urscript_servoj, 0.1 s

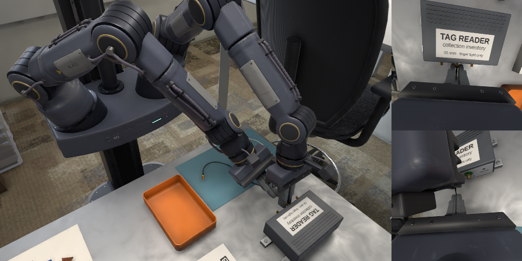R joints -37 74 -3 80 69 -18 146, 576 182 41, 62 31 -73, 0 -92 -39, 1. L joints -21 63 -39 76 28 41 162, 615 184 45, 17 -7 -98, 0 -100 8, 7. Torso joints 534. Base. Camera 835 -236 662, -62 42 -66, 58 82 -2
servoj([-0.6543, 1.2834, -0.0544, 1.4036, 1.1967, -0.3209, 2.5511]) # right
rq_move(254) # right
servoj([-0.3721, 1.0965, -0.6856, 1.3195, 0.4933, 0.7164, 2.8258]) # left
rq_move(238) # left
set_torso([0.534])
set_base([0.000, 0.000, 0.0000])

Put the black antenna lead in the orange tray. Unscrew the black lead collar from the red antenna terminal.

servoj([-0.6547, 1.2837, -0.0549, 1.4029, 1.1989, -0.3206, 2.5496]) # right
rq_move(255) # right
servoj([-0.3371, 1.0839, -0.6534, 1.3174, 0.5109, 0.7238, 2.7957]) # left
rq_move(254) # left
set_base([0.000, 0.000, -0.0002])
